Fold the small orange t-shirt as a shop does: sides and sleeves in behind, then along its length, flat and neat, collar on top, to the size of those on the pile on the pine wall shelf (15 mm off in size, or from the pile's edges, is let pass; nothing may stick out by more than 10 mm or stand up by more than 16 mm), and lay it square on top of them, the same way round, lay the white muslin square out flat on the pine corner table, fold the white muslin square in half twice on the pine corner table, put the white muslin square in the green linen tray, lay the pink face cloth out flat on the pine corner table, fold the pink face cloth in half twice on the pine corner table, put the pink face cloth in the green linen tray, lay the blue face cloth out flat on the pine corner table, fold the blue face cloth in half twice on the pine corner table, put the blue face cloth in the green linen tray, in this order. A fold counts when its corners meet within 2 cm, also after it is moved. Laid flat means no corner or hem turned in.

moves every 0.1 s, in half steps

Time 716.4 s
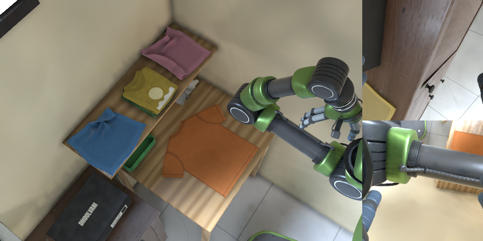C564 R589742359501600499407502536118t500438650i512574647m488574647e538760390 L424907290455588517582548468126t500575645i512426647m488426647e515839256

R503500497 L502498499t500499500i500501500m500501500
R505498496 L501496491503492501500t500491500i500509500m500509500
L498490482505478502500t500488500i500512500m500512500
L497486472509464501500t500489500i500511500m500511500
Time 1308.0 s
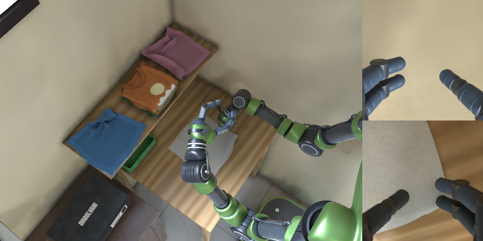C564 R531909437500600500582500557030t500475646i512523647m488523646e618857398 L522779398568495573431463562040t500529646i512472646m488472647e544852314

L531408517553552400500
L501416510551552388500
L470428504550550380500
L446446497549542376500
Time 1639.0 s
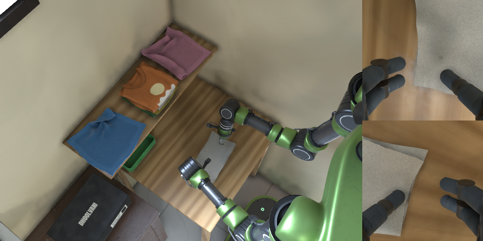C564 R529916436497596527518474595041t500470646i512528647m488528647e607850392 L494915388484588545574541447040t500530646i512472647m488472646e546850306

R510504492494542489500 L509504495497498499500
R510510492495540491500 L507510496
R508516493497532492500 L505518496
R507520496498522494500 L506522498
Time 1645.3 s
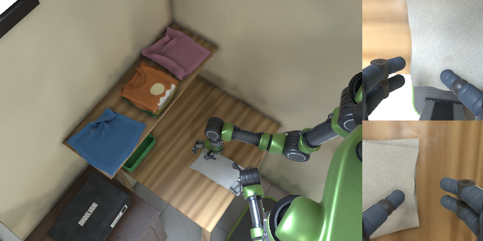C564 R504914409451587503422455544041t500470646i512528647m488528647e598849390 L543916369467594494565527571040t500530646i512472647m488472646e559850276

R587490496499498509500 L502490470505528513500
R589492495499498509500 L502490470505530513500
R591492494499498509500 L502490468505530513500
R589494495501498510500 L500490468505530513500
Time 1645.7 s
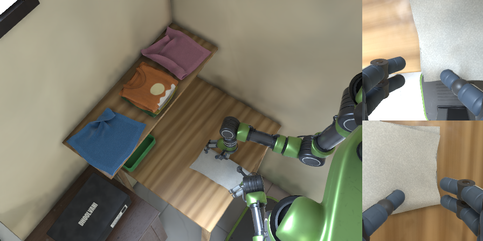C564 R516913409448585502424452544041t500470646i512528647m488528647e613851386 L543914365461592501572530562040t500530646i512472647m488472646e560849268

R589492495501498510500 L500490468505530513500
R590494497501498510500 L502492468505530513500
R589492495501498508500 L502492470506530513500
R588494491499498509500 L503492472506530513500
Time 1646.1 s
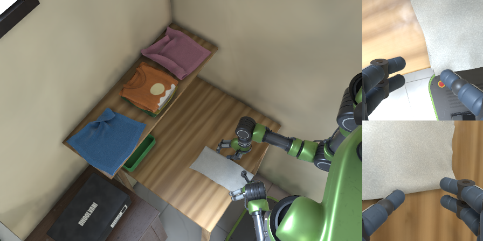C564 R532912408443582502426448543041t500470646i512528647m488528647e627852380 L543913360455589512580534549040t500530646i512472647m488472646e560846261

R585496488499498509500 L504494473505532515500
R578498480499498511500 L506498479505532515500
R569500474501498510500 L509500482505534515500
R562504466501496510500 L511504488505534515500
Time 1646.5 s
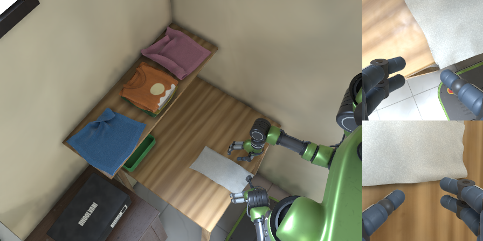C564 R543912405438579501429444542041t500470646i512528647m488528647e640850373 L543912357451584523585539536040t500530646i512472647m488472646e559844254

R557506462501496510500 L512506492505536515500
R555508458499498511500 L513508494506536517500
R555508456499498511500 L513508494506536517500
R553508457499498511500 L513508495508536516500
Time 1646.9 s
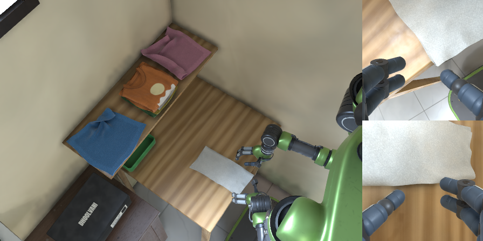C564 R552913398434575500431440541041t500470646i512528647m488528647e651846367 L545913357450579535586546520040t500530646i512472647m488472646e557842250

R553508457499498511500 L513508494507536515500
R553508457499498511500 L513508495507536515500
R553508457499496511500 L513508495505536515500
R553508457499496511500 L513510495506536517500
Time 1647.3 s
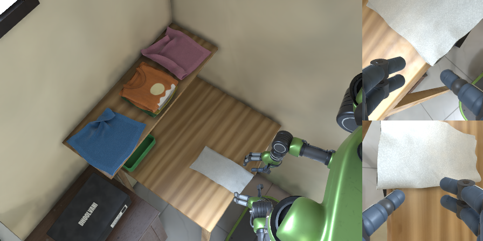C564 R559914393430572499434436540041t500470646i512528647m488528647e661841363 L547914356451574546585552507040t500530646i512472647m488472646e555840247

R554508459500496513500 L513510495506536517500
R548510460500498513500 L511510496506536517500
R543512464499498511500 L508512497505536515500
R530516471499498511500 L507516502505536515500
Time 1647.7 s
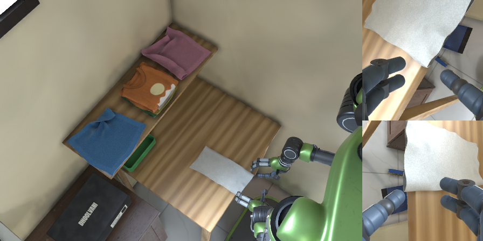C564 R567916386425567497438432539041t500470646i512528647m488528647e669836359 L549916356455568559579560491040t500530646i512472647m488472646e554839245

R518520479499498511500 L504520505505534515500
R504524486499498511500 L501524510505534515500
R495526491499498511500 L498526511507534515500
R490528495499496511500 L498528513507534515500
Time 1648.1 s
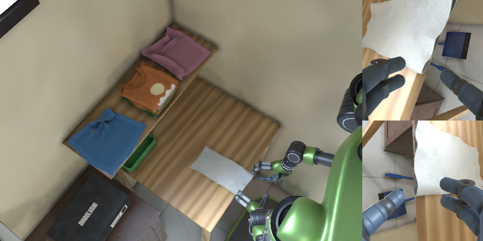C564 R568919383422562496442428538041t500470646i512528647m488528647e671834359 L549920358462562568571567479040t500530646i512472647m488472646e556838244

R488528496499496509500 L498528513507534515500
R487528498501498508500 L498528513505534515500
R484528497501498510500 L498528511505534515500
R486528496499498511500 L496528514505534515500
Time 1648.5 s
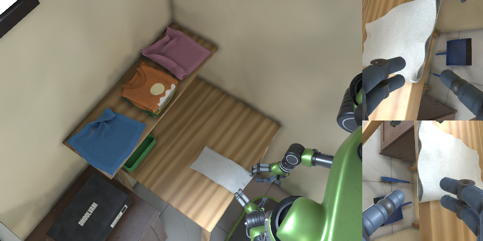C564 R566923383418558495445425537041t500470646i512528647m488528647e670836360 L549924360471557577561573469040t500530646i512472647m488472646e561839246

R489528498499498511500 L498528513505532513500
R491520499 L497520510503522509500
hold
hold
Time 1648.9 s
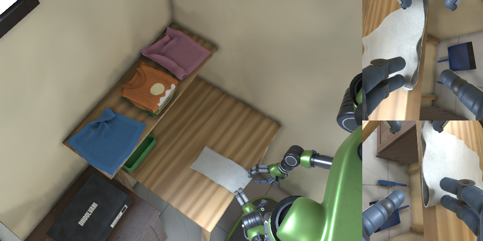C564 R564926382416554495448423537041t500470646i512528647m488528647e668837360 L549927361477554581553577463040t500530646i512472647m488472646e564841249

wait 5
L501500502
R498500501 L499502503
hold
hold
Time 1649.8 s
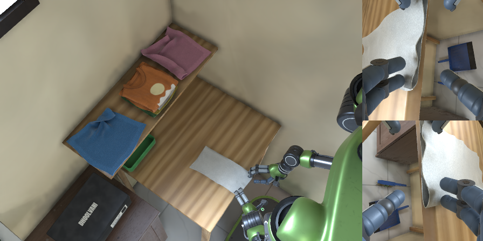C564 R564926382416554495448423537041t500470646i512528647m488528647e667837361 L549927362477554581553577463040t500530646i512472647m488472646e565841249

hold
hold
R491500505t500498499i500502500m500502500 L492498507t500502500i500497500m500497500
R482500510 L483498512
R474498515i500502500m500502500 L474496517i500498500m500498500
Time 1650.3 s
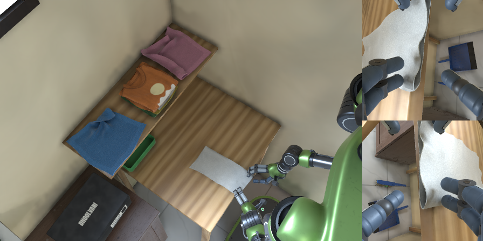C564 R562926383416554495448423537044t500469645i512530647m488529647e667838361 L547927363477554581553577463044t500531646i512470647m488470647e566841250

R472498516t500499500 L471498520
R470498517 L471498520
R472498516 L473496520
R479492512 L480490515
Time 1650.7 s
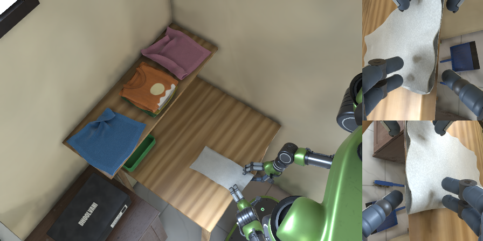C564 R558926386416554495448423537045t500468645i512530647m488530647e663840362 L543927366477554581553577463044t500531646i512470647m488470647e569843254

R485484507 L489484510
R494478502 L495480504
R498476501 L498476501
R500476500 L498476501
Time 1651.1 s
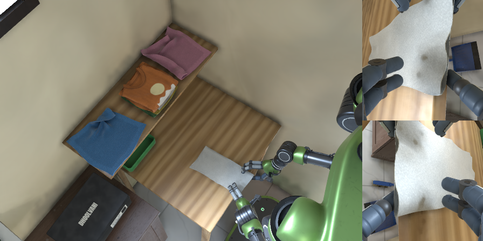C564 R557923386416554495448423537045t500468645i512530647m488530647e663840362 L542924366477554581553577463045t500532646i512470647m488470647e570843255

R498476501 L498474501
R499478503 L499478503
R497480503 L497480503
R497482503 L497482503
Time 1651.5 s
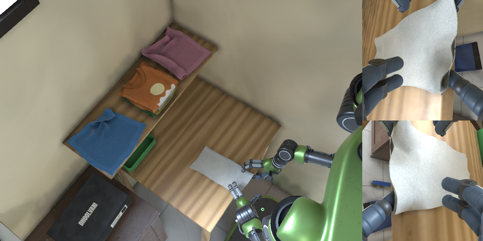C564 R557920387416555495448423537045t500468645i512530647m488530647e664839362 L542920367477555581553577463046t500533646i512470647m488470647e571842254

R496484501 L497484503t500498499
R498488501 L497488503
R498494501
hold
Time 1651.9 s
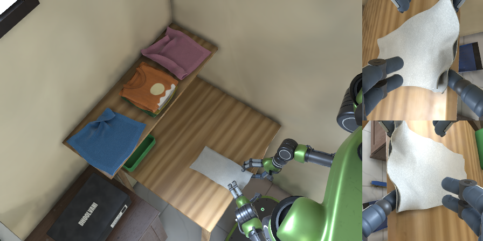C564 R556918387416554495448423537045t500468645i512530647m488530647e664839361 L542919367477554581553577463046t500533645i512470647m488470647e571842253

Lt500497500
Lt500496500
hold
R500500500t500504500i500496500m500496500 Lt500499500i500505500m500504500
R502502499t500505500i500495500m500495500 L500502500t500500499m500505500
R502504499i500495500m500495500 Lt500501500i500505500
R503506497t500505500i500495500m500495500 L503506497i500505500m500505500
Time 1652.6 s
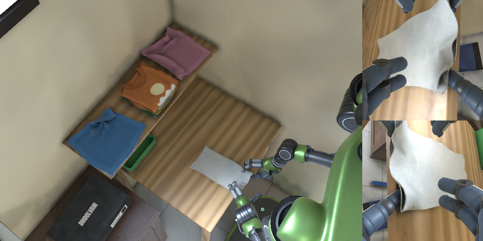C564 R556918387416554495448423537036t500473645i512526647m488526647e664839361 L541919367477554581553577463042t500534645i512474647m488474646e571842253

R503506497t500505500i500495500m500495500 L503506497i500505500m500505500
R505506496t500505500i500495500m500495500 L505508496i500505500m500505500
R505506496t500505500i500495500m500495500 L505506496i500505500m500505500
R505506496t500505500i500495500m500495500 L505506496i500505500m500505500
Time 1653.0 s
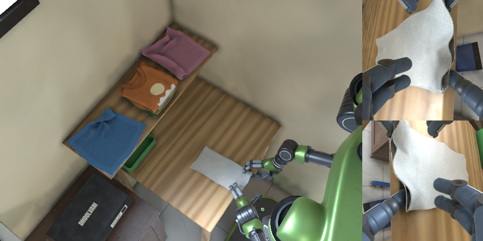C564 R557919386416554495448423537025t500478645i512520647m488520647e664839362 L542920366477554581553577463037t500534646i512480647m488480646e571842253

R505506496t500505500i500495500m500495500 L505506496i500505500m500505500
R506506498t500505500i500495500m500495500 L505506496i500505500m500505500
R506506498t500505500i500495500m500495500 L505506496i500505500m500505500
R504506499t500505500i500495500m500495500 L503506497i500505500m500505500
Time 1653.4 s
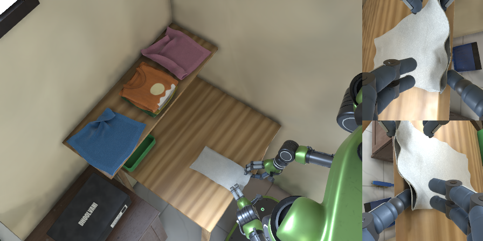C564 R558920386416554495448423537014t500484645i512515647m488515647e665839361 L543921366477554581553577463032t500534646i512485647m488485647e570842252

R503506497t500505500i500495500m500495500 L503506497i500506500m500505500
R503506497t500505500i500495500m500495500 L504506499i500506500m500505500
R505506496t500505500i500495500m500495500 L506506498i500506500m500505500
R505506496t500505500i500495500m500495500 L506506498i500506500m500505500
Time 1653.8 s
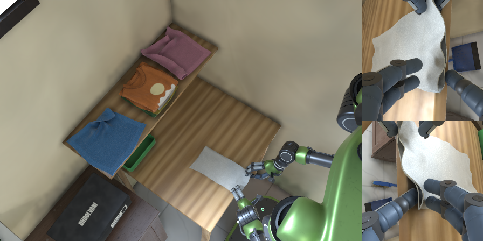C564 R558921385416554495448423537003t500490645i512509647m488509647e665839362 L544922365477554581553577463026t500534646i512492647m488491647e570842252

R505506496t500505500i500495500m500495500 L505506496i500506500m500505500
R503506497t500505500i500494500m500495500 L503506497i500506500m500505500
R504504499t500506499i500494499m500494499 L503506497i500506500m500505500
Rt500502499i500493499m500492499 Lm500505500
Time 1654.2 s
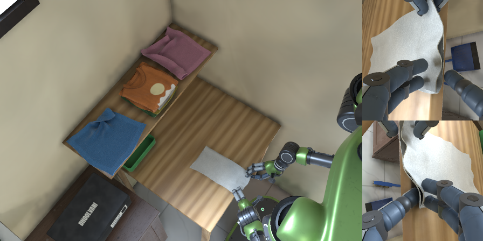C564 R559922385416554495448423537000t500491647i512507648m488508648e665838362 L544923365477554581553577463020t500534646i512498647m488496647e569842252

R502502499t500509496i500492497m500492497 Lt500497499i500503498m500502499
Rt500521489i500483492m500483492 Lt500485497i500510495m500509496
Rt500532480i500475485m500475485 Lt500495500i500500499m500502500
Rt500535477i500473484m500473484 Lt500496501i500499501
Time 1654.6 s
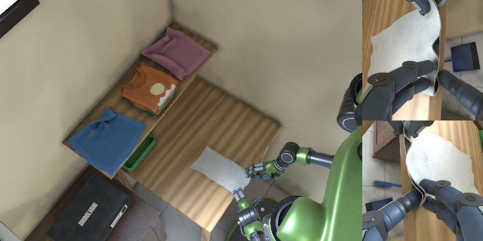C564 R559922385416554495448423537000t500493646i512505647m488505647e666838362 L544923365477554581553577463006t500526644i512503645m488501645e569842252

Lt500498502
Rt500532479
Lt500495500
Lt500494499
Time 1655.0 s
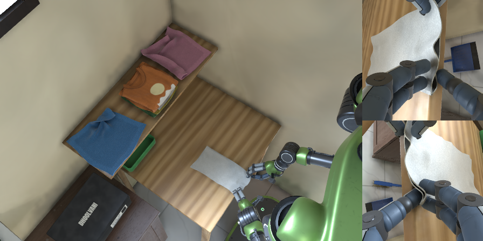C564 R559922385416554495448423537000t500493645i512505647m488504647e666838362 L544923365477554581553577463006t500523646i512501646m488500647e569842252

Lt500494499
Lt500495500
Lt500496500
Lt500496500
Lt500495500
Lt500495500
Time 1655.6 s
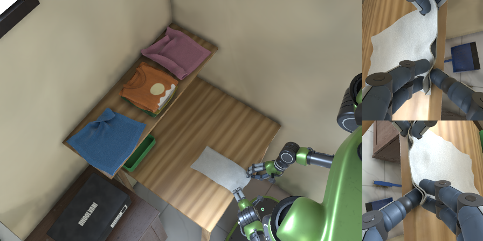C564 R559922385416554495448423537000t500493645i512505647m488504647e666838362 L544923365477554581553577463000t500516646i512499647m488499647e569842252

L498498501t500494500
Lt500494500
L499496503t500497499i500502499m500502499
L497496503t500492496i500506497m500506497
L497496503t500491496
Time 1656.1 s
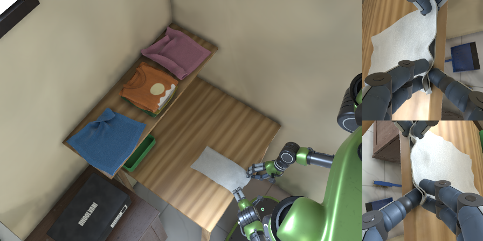C564 R559922385416554495448423537000t500493645i512505647m488504647e666838362 L544922365477554581553577463000t500515647i512499647m488498647e569842252

hold
Li500505498
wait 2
L499502503t500494498i500502499m500502499
L502504499t500503499i500489500m500489501
L504506499t500513499i500475500m500478500
